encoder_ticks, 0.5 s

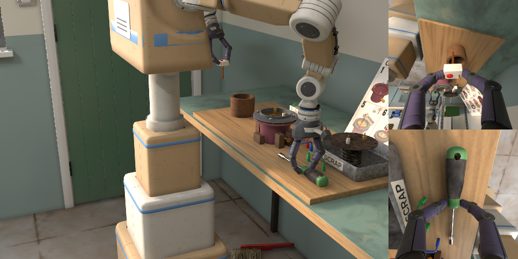R joints 80 58 -124 106 -49 -16 -47, 283 -390 39, 0 1 -100, -100 0 0, 22, tips 0 -19 146, 0 19 147. L joints 84 71 -91 123 -59 6 -23, 331 270 218, 13 -46 -88, 97 26 0, 31, tips 0 24 146, 0 -23 146. Torso joints 628. Base. Camera -442 -1405 591, 34 88 -34, 93 -37 -1
2958,2712,635,3253,1494,1867,1516,22,0,-19,146,0,19,147,3001,2857,1012,3451,1381,2112,1786,31,0,24,146,0,-23,146,628,0,0,2048

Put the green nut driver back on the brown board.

2958,2712,635,3253,1494,1866,1517,46,0,-31,146,0,31,146,3001,2857,1013,3451,1381,2112,1786,16,0,12,142,0,-7,141,628,0,0,2048
